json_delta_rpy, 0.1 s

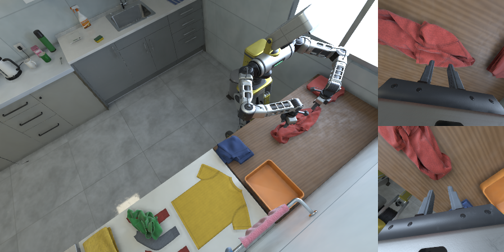R 396 -164 212, 0 0 -100, 86 -50 0, 34. L 417 136 165, -5 -5 -100, -9 100 -4, 33. Base. Camera 647 -925 1345, -48 18 -86, 55 82 -14

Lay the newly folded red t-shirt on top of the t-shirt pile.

{"left": {"position": {"x": 0.0, "y": -3.8, "z": -5.3}, "rotation": {"roll": 0.0, "pitch": 0.1, "yaw": 4.2}}}
